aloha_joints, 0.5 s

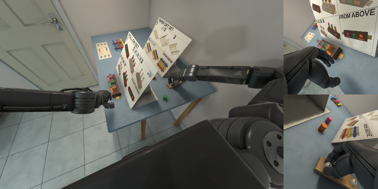R joints 111 86 -137 113 50 -35 50, 458 -400 27, 0 0 -100, 100 0 0, 10, tips 13 28 104, 20 50 105, 5 51 105, -8 34 53, -18 33 48. L joints 108 30 -122 132 45 -62 98, 422 38 101, 0 0 -100, -94 33 0, 36, tips 13 -15 104, 20 -63 105, 6 -63 105, -8 -34 55, -18 -32 50. Torso joints 719. Base. Camera 120 -29 539, 53 -22 -82, -38 -92 0
[1.891, 0.530, -2.128, 2.299, 0.790, -1.077, 1.713, 0.44, 0.013, -0.015, 0.104, 0.020, -0.063, 0.105, 0.006, -0.063, 0.105, -0.008, -0.034, 0.055, -0.018, -0.032, 0.050, 1.929, 1.496, -2.399, 1.980, 0.867, -0.619, 0.870, 0.13, 0.013, 0.028, 0.104, 0.020, 0.050, 0.105, 0.005, 0.051, 0.105, -0.008, 0.034, 0.053, -0.018, 0.033, 0.048, 0.719, 0.000, 0.000, 0.000]

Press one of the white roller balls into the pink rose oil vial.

[1.891, 0.531, -2.128, 2.299, 0.790, -1.078, 1.714, 0.44, 0.013, -0.015, 0.104, 0.020, -0.064, 0.105, 0.006, -0.063, 0.105, -0.008, -0.034, 0.055, -0.017, -0.032, 0.050, 1.969, 1.534, -2.357, 2.010, 0.942, -0.686, 0.788, 0.00, 0.014, 0.040, 0.100, 0.019, 0.043, 0.103, 0.005, 0.044, 0.102, -0.008, 0.035, 0.050, -0.018, 0.034, 0.046, 0.719, 0.000, 0.000, 0.000]
